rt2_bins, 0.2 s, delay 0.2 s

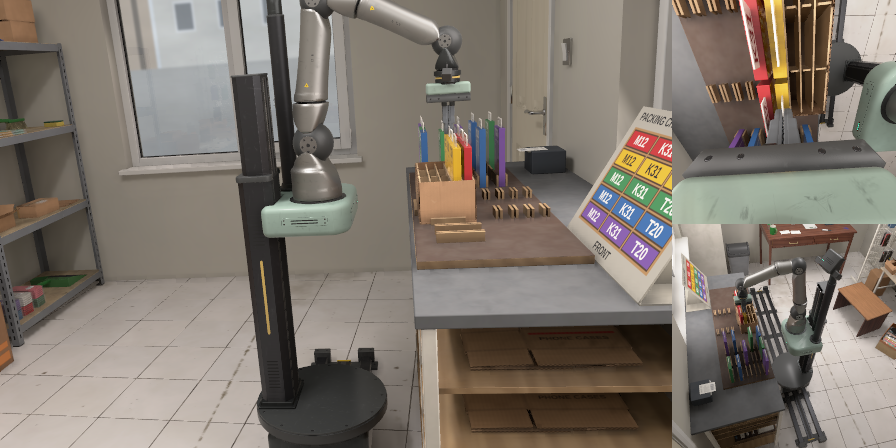R 416 -73 1070, 0 0 -100, -100 -1 0, 1. Base. Camera 317 -1680 1251, -13 96 -25, 99 12 -7

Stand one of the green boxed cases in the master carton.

0 128 128 130 128 128 128 218 128 128 128
